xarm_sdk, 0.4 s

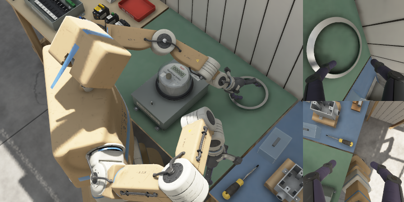R 367 -280 272, 12 -12 -99, -71 -71 0, 84, tips 0 -51 146, 0 50 147. L 656 91 67, 71 0 -71, 71 0 71, 85, tips 0 51 146, 0 -50 147. Base. Camera 128 -659 1439, 6 51 -86, 97 -23 -6
right.set_servo_cartesian([366.8, -280.2, 271.9, 180.0, -9.9, -45.0])
right.set_gripper_position(568)
right.move_thumb(0.0, -50.8, 146.0)
right.move_index(0.0, 50.0, 146.5)
left.set_servo_cartesian([656.5, 90.5, 67.0, 135.0, -0.2, 89.9])
left.set_gripper_position(570)
left.move_thumb(0.0, 50.7, 145.8)
left.move_index(0.0, -50.5, 146.7)
base.move(0.0, 0.0, 0.0)

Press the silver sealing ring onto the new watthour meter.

right.set_servo_cartesian([366.9, -280.2, 271.9, 180.0, -9.9, -45.0])
right.set_gripper_position(567)
right.move_thumb(0.0, -50.9, 146.0)
right.move_index(0.0, 51.0, 146.4)
left.set_servo_cartesian([635.2, 81.4, 52.4, 134.9, -0.2, 89.9])
left.set_gripper_position(572)
left.move_thumb(0.0, 51.4, 146.1)
left.move_index(0.0, -50.9, 146.6)
base.move(0.3, 0.0, 0.0)
